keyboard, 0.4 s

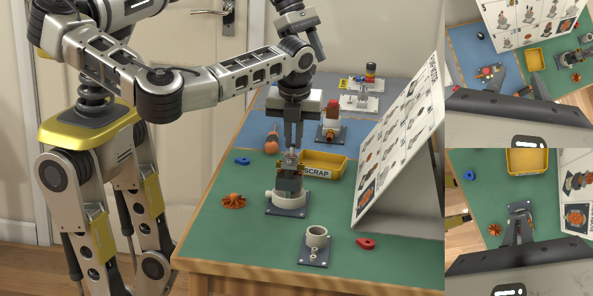R 156 617 1378, 5 98 20, 98 -1 -21, 9. L 222 522 1648, 40 84 -37, -68 0 -73, 52. Base. Camera 753, 0 42 91, 100 -1 0

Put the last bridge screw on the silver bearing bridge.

R> f8 x9
